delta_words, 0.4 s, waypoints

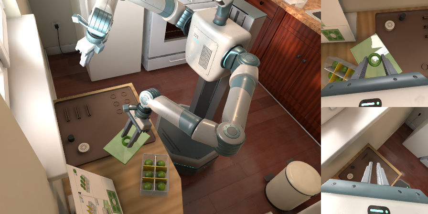R -254 678 814, -37 90 22, 50 -1 86, 17. L -53 935 592, -34 92 -21, -51 1 86, 51. Base. Camera 1041, 8 75 65, 99 -11 0

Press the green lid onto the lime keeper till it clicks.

R right 0 L right 93 up 8 near 93 ccw 24 tipright 2 close 10 B500500500
